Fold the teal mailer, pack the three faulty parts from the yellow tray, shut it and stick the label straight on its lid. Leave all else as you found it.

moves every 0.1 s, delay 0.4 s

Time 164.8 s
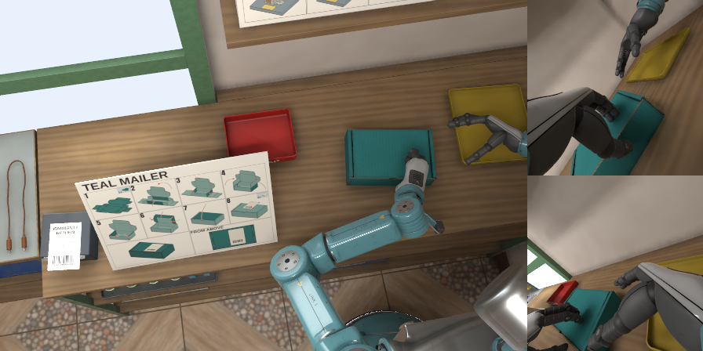C572 R621821376409532474480520596096t515489623i521600626m504604625e711797306 L589831358500595532469530410050t515485624i521419625m504421625e515812294

R499483500504498497500 L499488501
R497482498513494492500 L500475501
R495486496521490488500 L499466499i500499500
R494488496525488485500 L492465496500503499500i500497500
R494489496526487484500 L483470491501506498500t500499500i500498500m500501500
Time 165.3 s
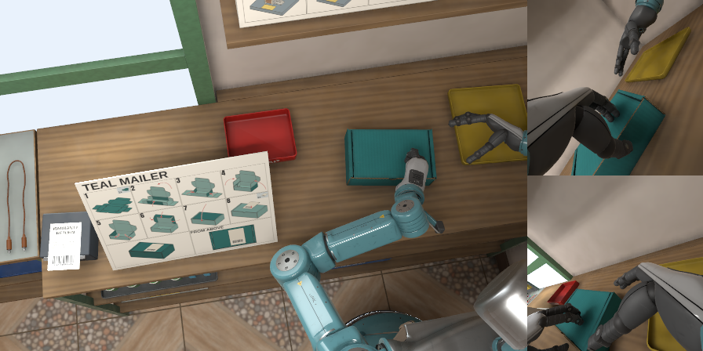C572 R621818377409533474479519596096t515489623i521600626m504604625e711796306 L589830358499595531469529410048t515485624i521423626m504421625e515811295

R494490494527487483500 L470476485502509497500e460489486
R493491493527487483500e501487506 L460480480502512495500t500498500i500501500m500502500
R493491493527487483500 L454481478502514494500t500495500i500503500m500501500
R494490494527487484500 L453482477502515494500t500498500i500502500m500502500
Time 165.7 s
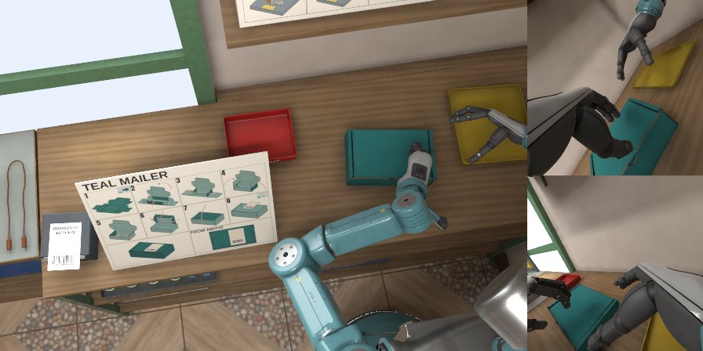C572 R620813375422557475467495594096t515489623i521600626m504604625e711792308 L587816357501595531467530410048t515485624i521423626m504421625e515807298

R494491494526487484500 L454483476502515495500t500495500i500503500
R494492493526487484500 L456484477502514495500t500492499i500506499m500503500
R493492492526487484500 L464486482502511495500t500501500i499500500m500501500
R494493492526488483500 L475490488501508496500t500503500i500498500
